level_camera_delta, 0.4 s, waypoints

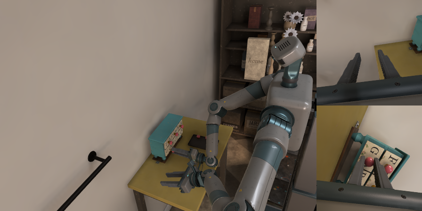R -17 1114 1180, -88 1 48, -16 -95 -28, 25. L -68 969 823, -79 43 44, 49 0 87, 48. Base. Camera 1199, -6 53 84, 99 11 0

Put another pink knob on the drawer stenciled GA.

R490500504500500500493 L500500500 B500500500
